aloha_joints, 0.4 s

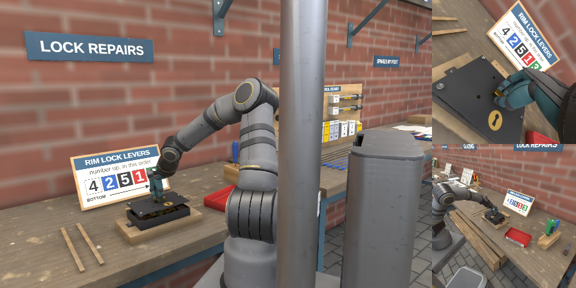R joints 81 31 63 113 -66 26 48, 487 -207 976, 0 0 -100, 90 -43 0, 9, tips 13 29 104, 20 50 105, 5 50 105. Torso joints 573. Base. Camera -140 523 1352, 47 -86 -20, -88 -47 -3
[1.419, 0.539, 1.094, 1.966, -1.143, 0.449, 0.839, 0.11, 0.013, 0.029, 0.104, 0.020, 0.050, 0.105, 0.005, 0.050, 0.105, 0.573, 0.000, 0.000, 0.000]

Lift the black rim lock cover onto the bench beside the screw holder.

[1.235, 0.778, 1.047, 1.624, -1.159, 0.617, 0.702, 0.00, 0.015, 0.049, 0.096, 0.018, 0.040, 0.102, 0.004, 0.040, 0.101, 0.574, 0.000, 0.000, 0.000]
